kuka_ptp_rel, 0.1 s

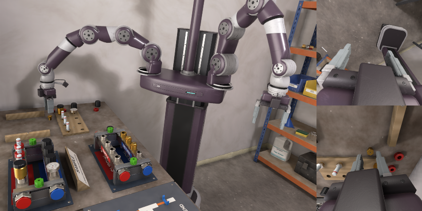R joints 60 62 19 56 1 43 -32, 319 -630 64, 1 0 -100, -48 -88 -1, 37. L joints 52 1 35 113 0 31 -52, 242 415 227, 0 0 -100, 0 -100 0, 94. Torso joints 776. Base. Camera 1235 276 600, -88 -30 -36, -35 93 10

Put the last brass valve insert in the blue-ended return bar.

R: PTP_REL {A1 0.09, A2 0.78, A3 -0.08, A4 -0.50, A5 0.00, A6 -0.19, A7 -0.10}
